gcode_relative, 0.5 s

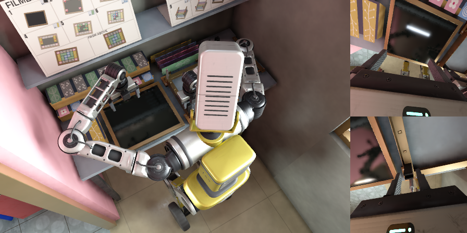R 298 -103 913, 1 0 -100, -11 -99 0, 38. L 403 167 1053, 0 0 -100, 0 -100 0, 110. Base. Camera -214 311 2049, 39 -25 -89, -56 -83 -1

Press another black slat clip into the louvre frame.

T1 G91 G1 X19.3 Y-49.5 Z67.4
